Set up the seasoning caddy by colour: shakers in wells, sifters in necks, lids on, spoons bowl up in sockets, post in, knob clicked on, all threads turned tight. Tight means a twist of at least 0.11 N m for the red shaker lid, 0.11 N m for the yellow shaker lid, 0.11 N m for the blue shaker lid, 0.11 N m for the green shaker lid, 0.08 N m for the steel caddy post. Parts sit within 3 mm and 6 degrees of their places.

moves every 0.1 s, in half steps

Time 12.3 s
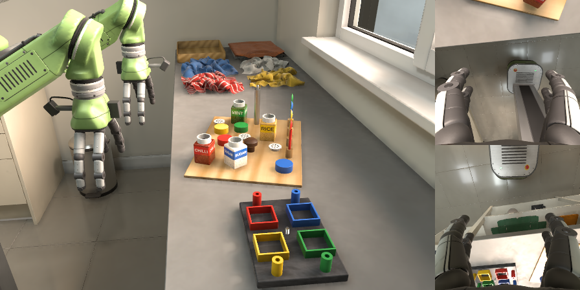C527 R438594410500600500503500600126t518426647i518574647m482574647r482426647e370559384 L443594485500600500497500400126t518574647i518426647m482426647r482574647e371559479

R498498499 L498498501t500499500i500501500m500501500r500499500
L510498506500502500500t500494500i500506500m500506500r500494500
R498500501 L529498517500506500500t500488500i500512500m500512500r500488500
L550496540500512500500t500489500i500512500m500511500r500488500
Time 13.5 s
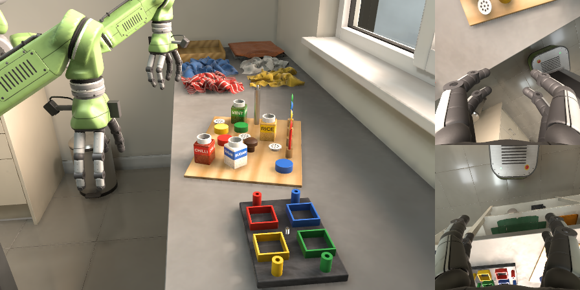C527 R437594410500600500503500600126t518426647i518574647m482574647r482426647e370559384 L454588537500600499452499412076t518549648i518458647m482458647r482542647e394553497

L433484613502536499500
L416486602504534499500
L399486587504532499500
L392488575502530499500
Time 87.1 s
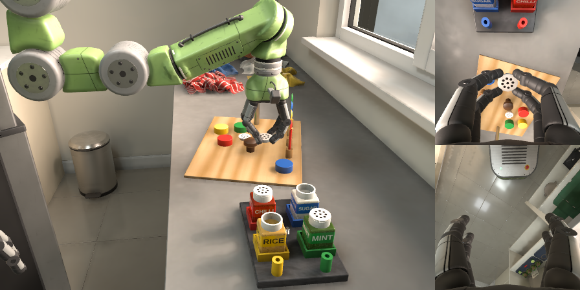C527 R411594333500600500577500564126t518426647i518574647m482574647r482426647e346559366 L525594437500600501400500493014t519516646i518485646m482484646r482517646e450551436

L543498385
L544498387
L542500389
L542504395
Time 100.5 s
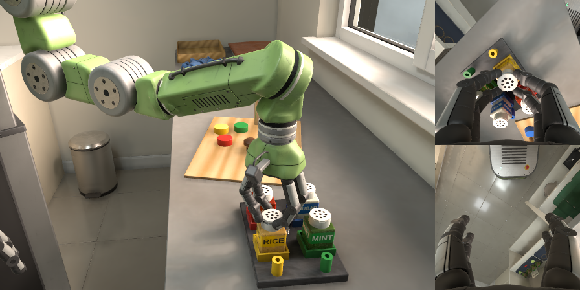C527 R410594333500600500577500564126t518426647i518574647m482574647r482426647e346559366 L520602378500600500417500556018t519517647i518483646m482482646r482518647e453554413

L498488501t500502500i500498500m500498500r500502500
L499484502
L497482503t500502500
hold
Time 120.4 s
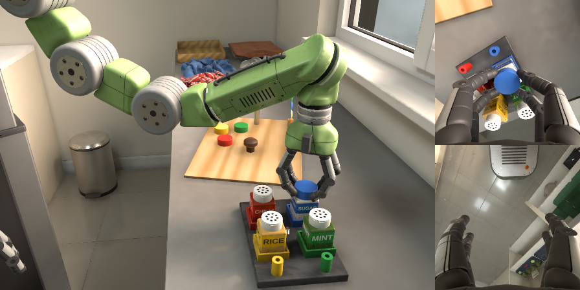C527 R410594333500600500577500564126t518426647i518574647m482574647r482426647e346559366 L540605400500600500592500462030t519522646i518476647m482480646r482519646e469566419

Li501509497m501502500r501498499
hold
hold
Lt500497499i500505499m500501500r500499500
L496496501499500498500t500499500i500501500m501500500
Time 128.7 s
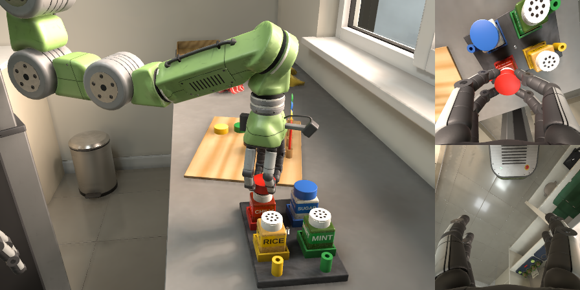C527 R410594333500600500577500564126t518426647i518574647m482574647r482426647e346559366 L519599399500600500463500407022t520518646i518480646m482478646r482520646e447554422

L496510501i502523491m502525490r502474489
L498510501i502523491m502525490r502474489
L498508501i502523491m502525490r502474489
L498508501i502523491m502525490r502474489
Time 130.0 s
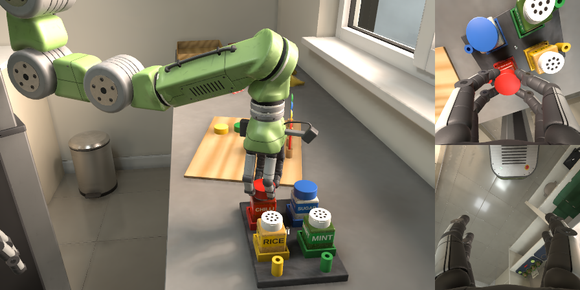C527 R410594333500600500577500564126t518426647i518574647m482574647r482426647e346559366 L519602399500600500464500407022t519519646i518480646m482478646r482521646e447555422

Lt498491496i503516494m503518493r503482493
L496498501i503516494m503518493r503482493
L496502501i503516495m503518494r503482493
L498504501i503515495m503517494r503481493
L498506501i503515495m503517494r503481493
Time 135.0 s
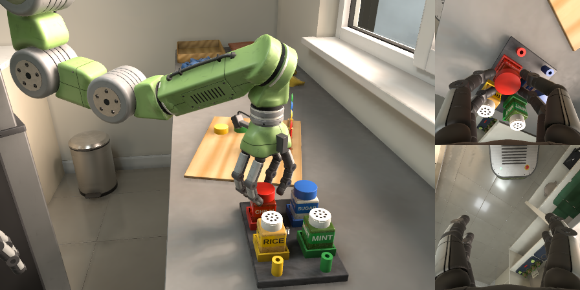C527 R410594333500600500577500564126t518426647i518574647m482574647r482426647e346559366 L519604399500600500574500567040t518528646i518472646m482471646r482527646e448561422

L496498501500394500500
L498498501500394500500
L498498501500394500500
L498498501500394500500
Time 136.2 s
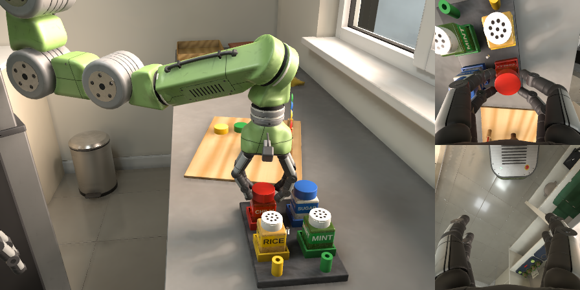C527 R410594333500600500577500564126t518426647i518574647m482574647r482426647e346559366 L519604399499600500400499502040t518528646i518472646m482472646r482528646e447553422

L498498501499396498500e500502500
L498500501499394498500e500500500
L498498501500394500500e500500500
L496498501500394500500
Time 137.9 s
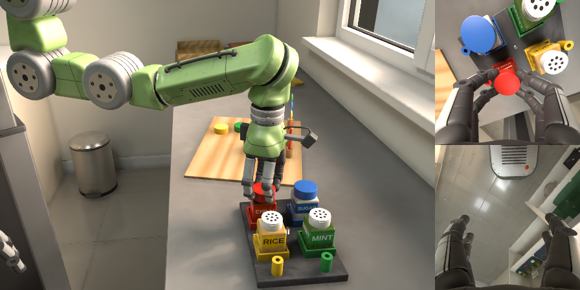C527 R410594333500600500577500564126t518426647i518574647m482574647r482426647e346559366 L519604399500600500452500412027t519521646i518478646m482478646r482521646e447555423

L496498501500606500500i500507498
L498498501500606500500
L500498500500606500500
L498498501500606500500e508522498
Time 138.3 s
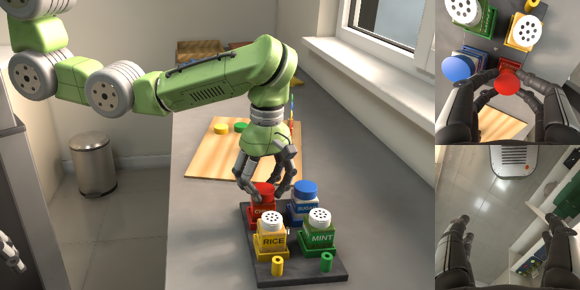C527 R410594333500600500577500564126t518426647i518574647m482574647r482426647e347560365 L519604399500600500404500473027t519521646i518478646m482478646r482521646e447559422

L498500501500604500500
L498500499500604500500
L498498499500606500500
L498498501500606500500e500500500
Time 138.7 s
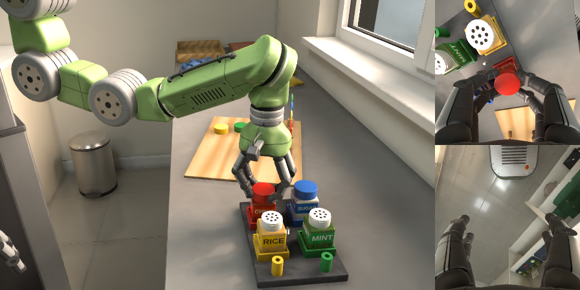C527 R410594333500600500577500564126t518426647i518574647m482574647r482426647e347560365 L519604399500600500413500549027t519521646i518478646m482478646r482521646e448563422

L498500501500606500500
L498500501500606500500e502502499
L498498501500606500500
L498498501500606500500e502500499
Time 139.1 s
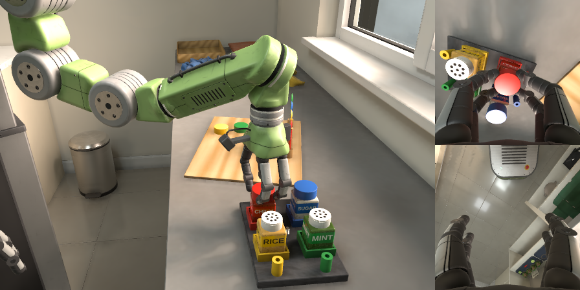C527 R410594333500600500577500564126t518426647i518574647m482574647r482426647e346559366 L519604399500600500474500597027t519521646i518478646m482478646r482522646e448563422

L498500499500606500500
L498500501500606500500
L498498501500606500500
L498498501500604500500
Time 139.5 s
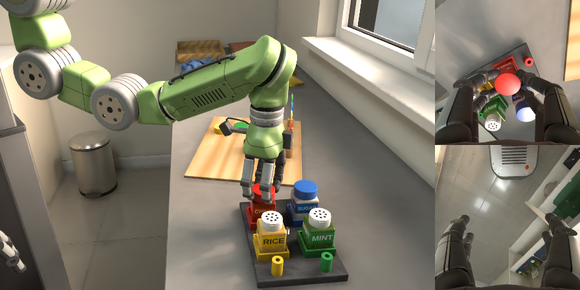C527 R410594333500600500577500564126t518426647i518574647m482574647r482426647e346559366 L519604399500600500551500586027t519522646i518478646m482478646r482522646e449565422

L498498501500604500500
L498500501500606500500
L498498501500596500500
L498498501500576500500
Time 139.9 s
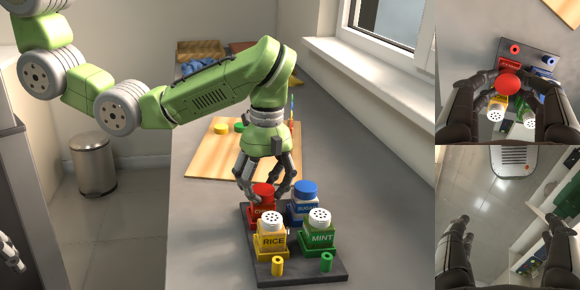C527 R410594333500600500577500564126t518426647i518574647m482574647r482426647e346559366 L519605399500600500596500527027t519521646i518478646m482478646r482521646e450568421

L498498501500560500500
L498498501500554500500
L498498501499552498500
L498498501499552498500
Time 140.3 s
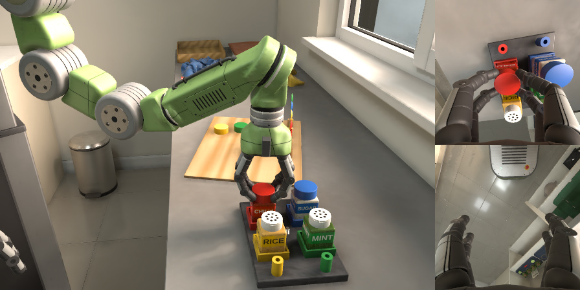C527 R410594333500600500577500564126t518426647i518574647m482574647r482426647e346559366 L519605399500600500599500485026t519520645i518478646m482479646r482521646e450570421

L498498501500554500500
L498498501500554500500
L498498501500498500500
Lm501501500r501496499
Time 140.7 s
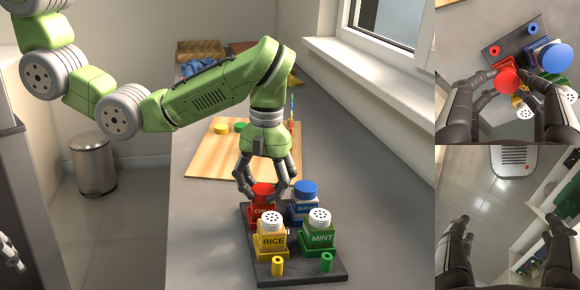C527 R410594333500600500577500564126t518426647i518574647m482574647r482426647e346559366 L519605399500600500593500463030t519522646i518476647m482481645r482518646e450570421

hold
hold
hold
Li501509498m501502500r501498500
Lt500498500i500504499m500501500r500499500
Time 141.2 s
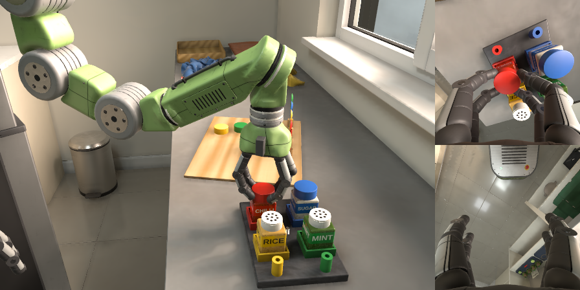C527 R410594333500600500577500564126t518426647i518574647m482574647r482426647e346559366 L519605399500600500594500467030t519522646i518476647m482480646r482519646e450569421

L498496501t500501500i500499500m500499500r500500499
Lr500500499
L498492501t500501500i500499500r500501500
L497484503t500501500i500499500m500498500r500502500
L495472514t500503500i500497500m500496500r500504501
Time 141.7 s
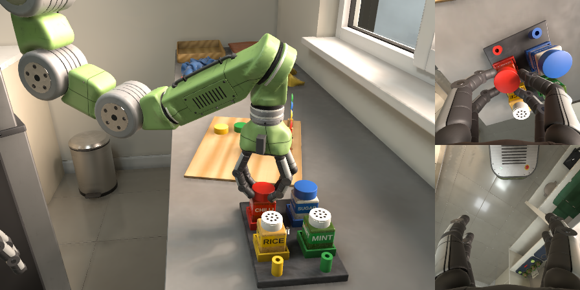C527 R411594333500600500577500564126t518426647i518574647m482574647r482426647e346559366 L519603399500600500594500467035t519524646i518473647m482479646r482520646e450568421

L491464529500496500500r500503500
L486468564500480500500t500505500i500495499m500492500r500509500
L481474596500460500500i500497499r500508500
L478482616500442500500i500498500
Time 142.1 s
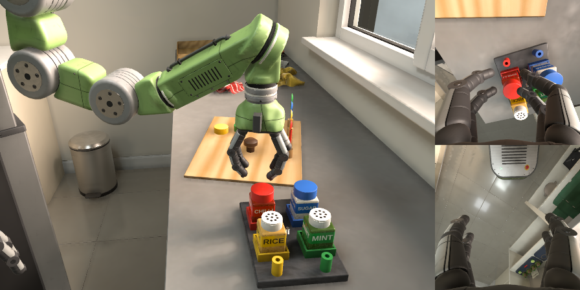C527 R410594333500600500577500564126t518426647i518574647m482574647r482426647e346559366 L517597412500600500598500482044t519529646i518469646m482471646r482528646e446562427

L476488625500430500500t499502500
L476494627502422501500
L476498627502414501500
L476500625502412501500m500500501
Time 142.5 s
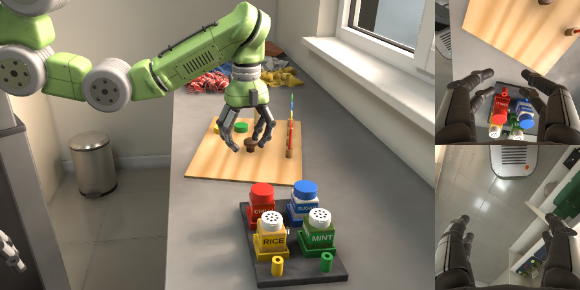C527 R410594333500600500577500564126t518426647i518574647m482574647r482426647e347559365 L512595439500600500592500538046t518531646i518468647m482469646r482530646e440560435

L477498622502412499500
L477500620502412499500
L477504620500412500500
L477510620501412502500
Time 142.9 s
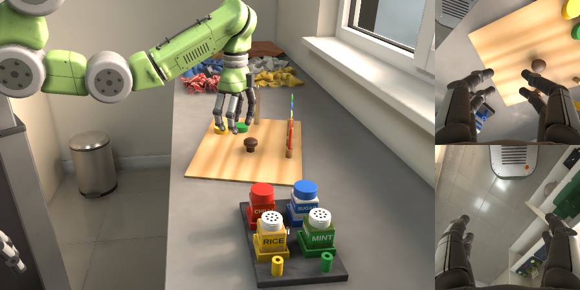C527 R410594333500600500577500564126t518426647i518574647m482574647r482426647e347559365 L507596465500600499549501587046t518531646i518468647m482469647r482530646e438557442

L478512624502412501500
L476514627502416499500
L476518625502422499500
L477522622502430499500
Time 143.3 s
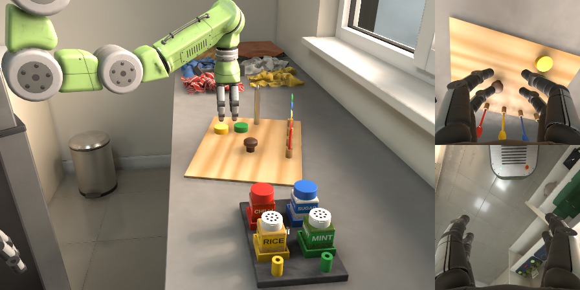C527 R410594333500600500577500564126t518426647i518574647m482574647r482426647e347559365 L502600492499600499488501599046t518531646i518468647m482469647r482530646e440556452

L480524615504440499500
L482528594504462499500
L484532571502482499500
L491530542
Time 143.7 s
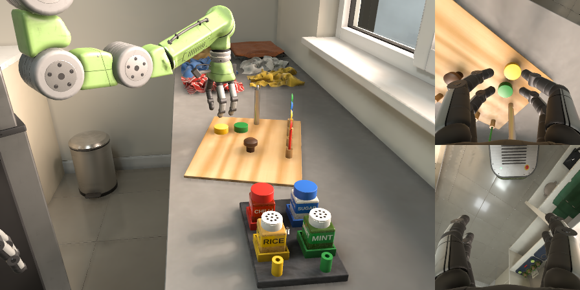C527 R410594333500600500577500564126t518426647i518574647m482574647r482426647e347559365 L498606513500600499458501591046t518531646i518469647m482469647r482530646e443556462

L496524518
L499514502
hold
L499498498502500499500
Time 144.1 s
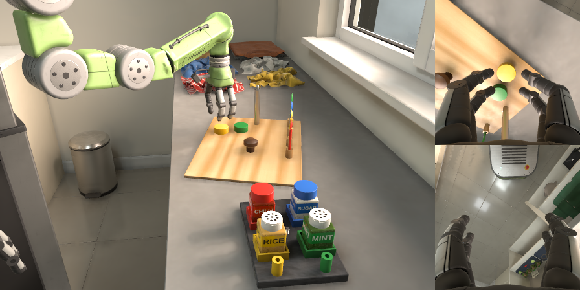C527 R410594333500600500577500564126t518426647i518574647m482574647r482426647e346559365 L498610515500600499458500591046t518531646i518469647m482469647r482530646e443558463

hold
L499502498
L499518498
L499536498
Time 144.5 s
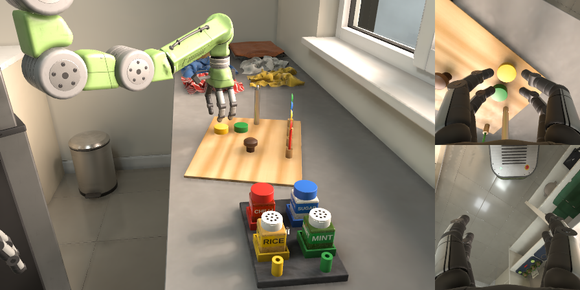C527 R410594333500600500577500564126t518426647i518574647m482574647r482426647e347559365 L498611515500600500458500591046t518531646i518469647m482469647r482530646e443559462

L499544498
L499544498t500498501i500503500m500503500r500498501
L499534498t500496501i500505500m500506500r500496501
L498520499t500495500i500505500r500495500
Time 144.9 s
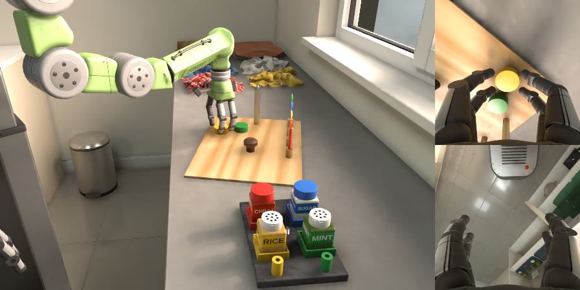C527 R410594333500600500577500564126t518426647i518574647m482574647r482426647e347559365 L499621515500600500458500591042t518529647i518471647m482472647r482529647e443563462

L498508499t500494500i500505500m500506500r500494500
Lt500494500i500505500m500506500r500494500
Lt500495500i500505500m500506500r500495500
Lt500499500i500505500m500501500r500494500
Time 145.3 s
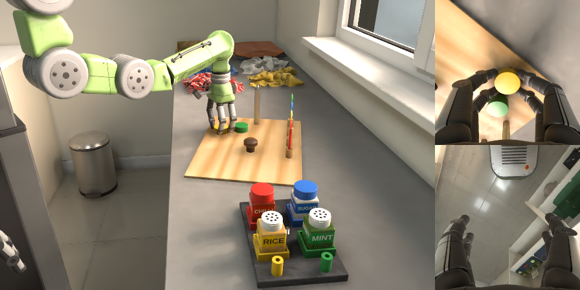C527 R410594333500600500577500564126t518426647i518574647m482574647r482426647e347559365 L499622515500600500458500591031t518523647i518476647m482477647r482523647e443564462

L498500501t500498499i500502499m500503499r500498499
Lt500491497i500511497m500513496r500489496
L498496499t500484494i500520492m500523491r500480492
L500484485t500480492i500527489m500528488r500473489
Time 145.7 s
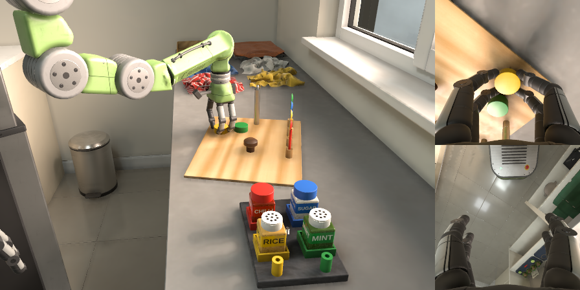C527 R410594333500600500577500564126t518426647i518574647m482574647r482426647e347559365 L499621515500600500458500591027t519522646i518478646m482479646r482520646e443564462

L504470468500498500500r500474489
L507456442500486500500
L510448416500470500500r500476490
L514444399500458500500
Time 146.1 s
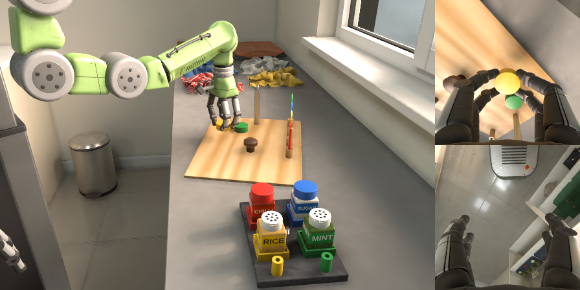C527 R410594333500600500577500564126t518426647i518574647m482574647r482426647e347559365 L501612500500600501445499583026t519521646i518479646m482480646r482520646e441561455

L516444390500452500500
L515444388498446501500e487480458
L515446388498440501500e492490463
L515448388498436501500e495490466
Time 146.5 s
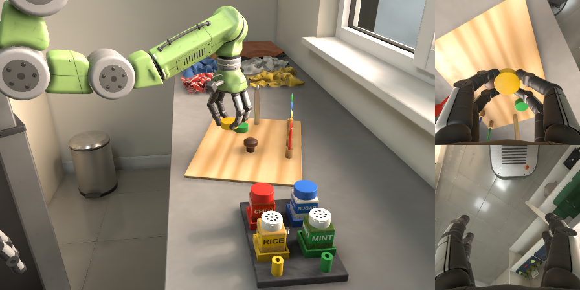C527 R410594333500600500577500564126t518426647i518574647m482574647r482426647e347559365 L505600476500600502416499554026t519521646i518479646m482480646r482520646e437557445

L517452386498436501500e498488469
L516460384498432501500e500488471
L517470379498430499500e505490472
L516484377498430499500e507496471
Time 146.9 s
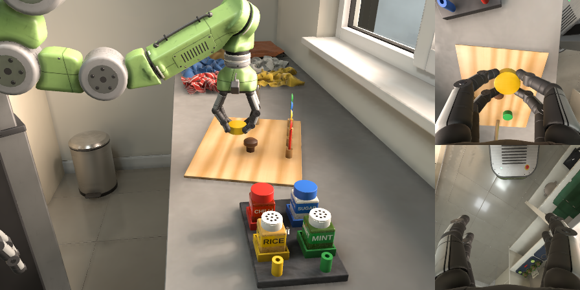C527 R410594333500600500577500564126t518426647i518574647m482574647r482426647e347559365 L509593451500600502400500507026t519521646i518479646m482480646r482520646e437555438

L518492375498430501500e513500472
L518496375496432501500e517500471
L518498377498434499500e521498469
L518498375498434499500e522494465
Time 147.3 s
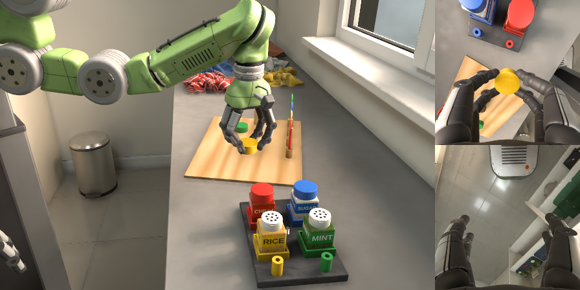C527 R411594333500600500577500564126t518426647i518574647m482574647r482426647e347559365 L513593424499600501409500458026t519521646i518479646m482480646r482520646e440555432

L516500375498436499500
L516498375498442499500
L516498377498446499500
L516500382498452499500
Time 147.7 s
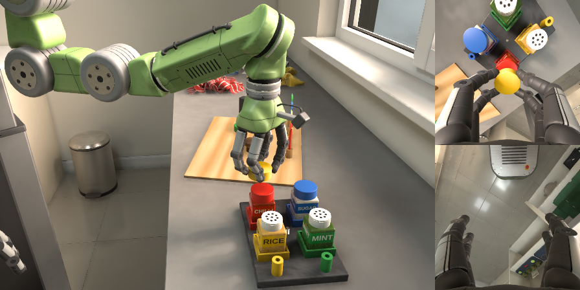C527 R410594333500600500577500564126t518426647i518574647m482574647r482426647e346559366 L517593398499600500435500424026t519521646i518479646m482480646r482520646e446550423

L515506388498460499500
L514510405498474499500
L510514429499486498500
L505518457
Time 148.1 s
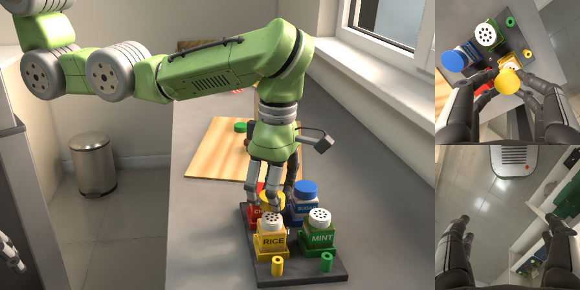C527 R411594333500600500577500564126t518426647i518574647m482574647r482426647e346559366 L520596379499600501449500414026t519521646i518479646m482480646r482520646e452547414

L501520481
hold
L498502501
hold
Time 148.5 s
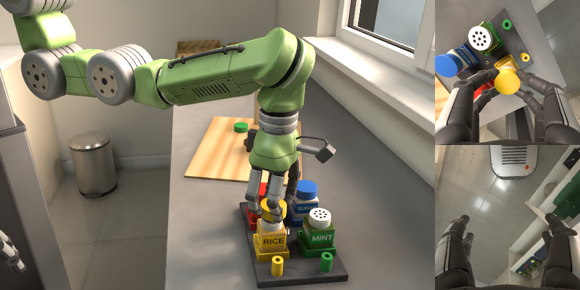C527 R410594333500600500577500564126t518426647i518574647m482574647r482426647e346559366 L520598378500600500449500414026t519521646i518479646m482480646r482520646e453548413

hold
hold
L498502501
L496504501
L496506501
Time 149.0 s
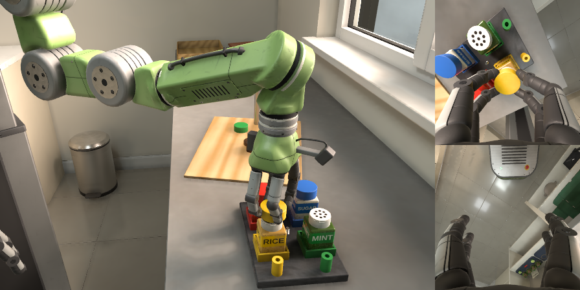C527 R410594333500600500577500564126t518426647i518574647m482574647r482426647e346559366 L520599378500600500449500414026t519521646i518479646m482480646r482520646e453549413

L496508501
L496510501
L498510501
L498508501
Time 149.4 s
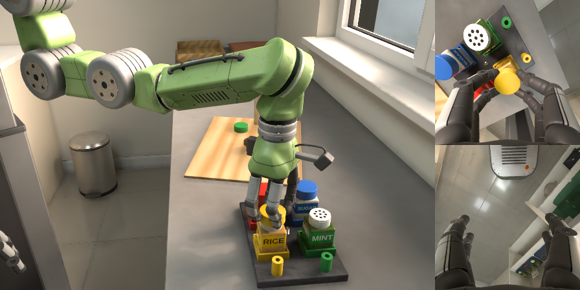C527 R410594333500600500577500564126t518426647i518574647m482574647r482426647e346559366 L520602378500600500449500414026t519521646i518479646m482480646r482520646e452550413

L498508501
L498510501
L498508501
hold
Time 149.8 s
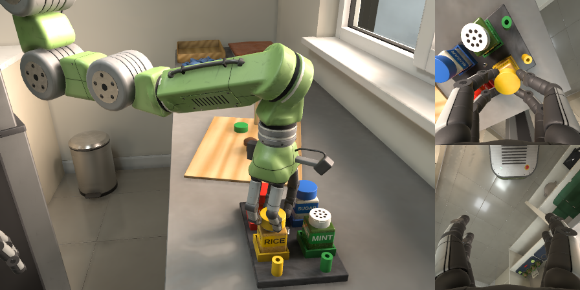C527 R410594333500600500577500564126t518426647i518574647m482574647r482426647e346559366 L520603378500600500449500414026t519521646i518479646m482480646r482520646e452551413

L496502501
hold
hold
L498502501500544500500t499486495i501521492m501521492r501481493e504512499
L498502501500590500500t499488497i501517494m501518494r501485495
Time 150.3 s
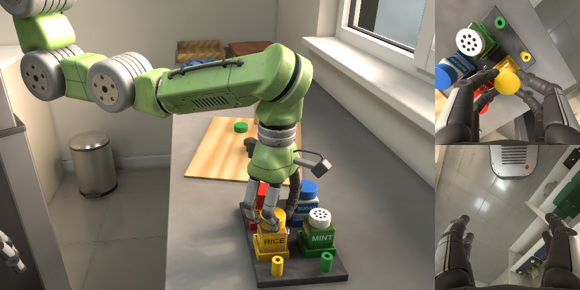C527 R410594333500600500577500564126t518426647i518574647m482574647r482426647e346559366 L520603378500600500432500427027t519521646i518478646m482480646r482520646e452552413

L498500501500606500500t499490497i501514495m501515495r501487496
L498502501501608502500t500491498i501512496m501513496r501489497
L498502501501608502500t500492498i501511497m501512496r501490497
L496502501500608500500t500493498i501510497m501511496r501491497
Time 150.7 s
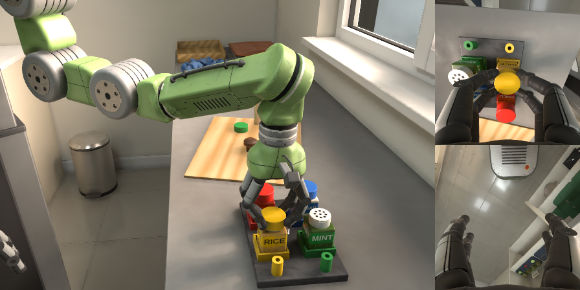C527 R410594333500600500577500564126t518426647i518574647m482574647r482426647e346559366 L521603378500600500400500498028t519522647i518478646m482479647r482520646e453555413

L496502499500610500500i501509497m501510497r501492497
L496502499500608500500t499494498i501509497m501510497r501492497
L496502501500608500500i501508498m501509498r501493498
L496502501501608502500i501508498m501509497r501493498
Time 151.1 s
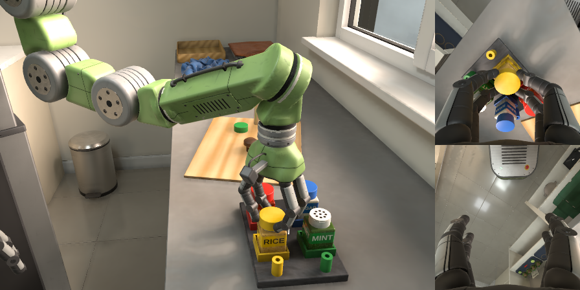C527 R410594333500600500577500564126t518426647i518574647m482574647r482426647e346559366 L520603378500600500429500571028t518522647i518478646m482479647r482521646e453559412

L498502501501608502500i501508498m501509497r501493498
L498502501500608500500i501508498m501509498r501493499
L496502501500608500500i501508498m501509498r501493499
L496502501500608500500t500494499i501508498m501509498r501493498
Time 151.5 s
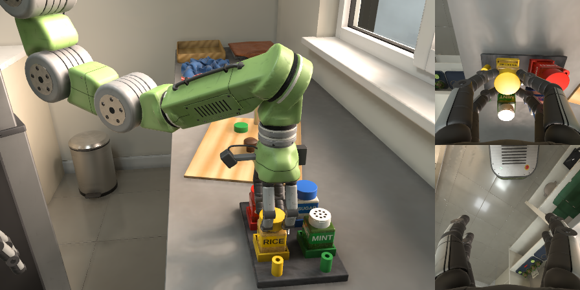C527 R410594333500600500577500564126t518426647i518574647m482574647r482426647e346559366 L521603378500600500502500600028t518522646i518478646m482478647r482521647e454561412

L496502501500608500500i501508498m501509498r501493498
L496502501502608499500i501508498m501509498r501494498e500504500
L496502501502608499500i501508498m501509497r501494498
L496502501500608500500i501508498m501509497r501494498e502504499
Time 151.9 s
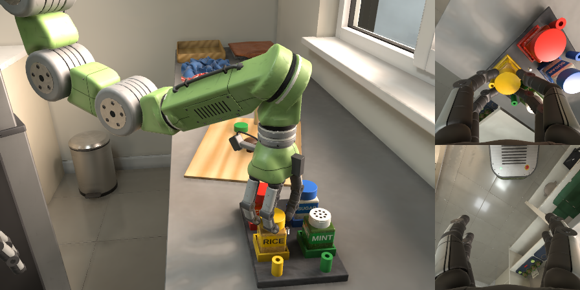C527 R410594333500600500577500564126t518426647i518574647m482574647r482426647e346559366 L521604378501600500573499568028t518522647i518478646m482479647r482521646e454563412

L497502503501608502500i501508498m501509497r501493498e502502499
L497502503500608500500i501507498m501508498r501493498
L497502503500608500500i501507498m501508498r501493498e500502500
L497502503500608500500i501507498m501508498r501493498
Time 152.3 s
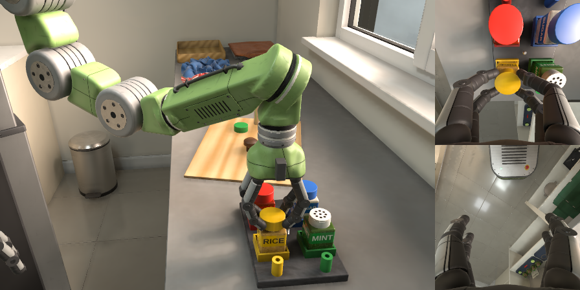C527 R410594333500600500577500564126t518426647i518574647m482574647r482426647e346559366 L520604378500600500600500495028t518522647i518478646m482479647r482521646e455564412

L496504501500606500500i501507498m501508498r501493498
L496502501500606500500i501507498m501508498r501493498
L497502503500608500500i501507498m501508498r501493498
L499502502500600500500t500496499i501505499m501506499r501495499
